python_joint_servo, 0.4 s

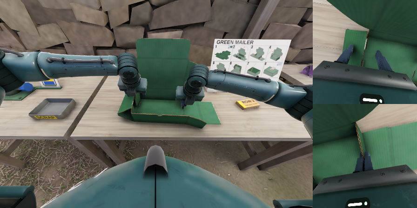R joints 80 40 -83 111 65 -87 73, 481 -145 826, 32 -2 -95, -6 -100 0, 2. L joints 99 30 -101 106 72 -79 73, 506 98 866, 40 5 -91, -8 -99 -8, 67. Torso joints 278. Base. Head 0 46. Camera 106 0 1208, 70 0 -71, -1 -100 0
right.servo_j([1.391, 0.707, -1.456, 1.933, 1.134, -1.524, 1.274])
right.gripper.move(0.002)
left.servo_j([1.729, 0.530, -1.755, 1.842, 1.259, -1.382, 1.266])
left.gripper.move(0.067)
torso.move(0.278)
base.move(0.000, 0.000, 0.000)
head.move(-0.006, 0.799)

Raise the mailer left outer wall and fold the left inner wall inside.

right.servo_j([1.394, 0.706, -1.455, 1.937, 1.139, -1.525, 1.269])
right.gripper.move(0.000)
left.servo_j([1.651, 0.536, -1.799, 1.832, 1.205, -1.290, 1.271])
left.gripper.move(0.040)
torso.move(0.276)
base.move(0.000, 0.000, -0.002)
head.move(-0.008, 0.799)
